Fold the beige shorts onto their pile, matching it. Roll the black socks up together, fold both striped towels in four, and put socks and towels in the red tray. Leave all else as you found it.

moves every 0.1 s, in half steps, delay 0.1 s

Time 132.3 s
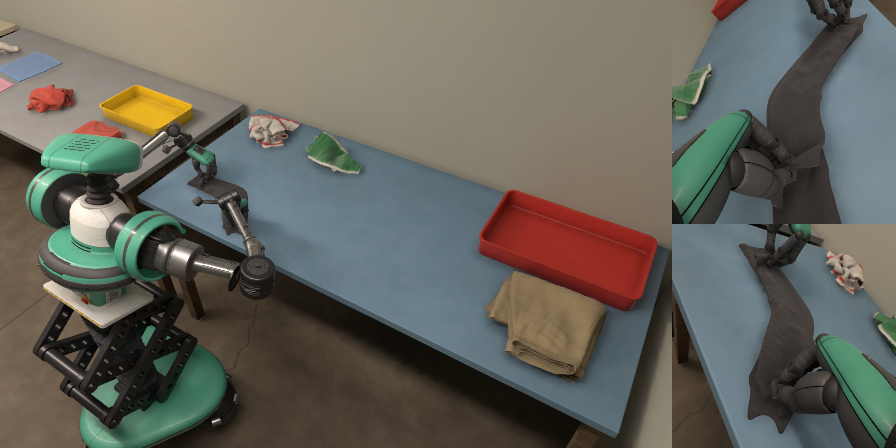C543 R406816594493600500497500600000t516543625i522549625m506552626r487547622l472549609e443775491 L373816658498600494404500528000t515463624i521450626m502450625r488453622l472451610e284801634

L500500500
hold
Rt505538477i497479489m499489494r500502500l500503501 Lt506461478i497523488m502508495r499497500l499498500
R500498498t501515492i499497498m498503498r499512501l498512502 L498500500t503481491i500502498m502496499r499492500l497490501
R499498496t500486500i500516501m499516500r499521501l498522501 Lt501507499i500483501m501486500r499477500l498481501
R499500494t501474502i500522501m501519500r500522500l501525499 L498500500t500518500i499482499m501483500r500476500l501477500
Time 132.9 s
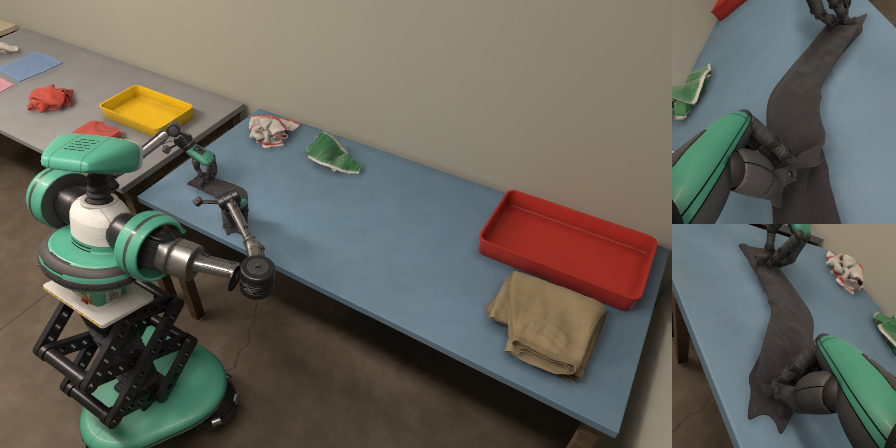C543 R406816594493600500497500600000t514546623i522551626m503554626r487551622l471553610e443774491 L373816658498600494404500528000t515462624i522448626m503448625r487450622l471448610e284801634

R499500494t501471501i500517500m501519500r501514499l502516498 L496500501t500524501i499478498m501482500
R501500494t500484500i499511499m500509500r501508499 Lt499514501i500488499m500488501r501492500l502492499
R501498494t500495500 L494498503t500504501i500495501l501496499
R501500494 L494498503i500500501
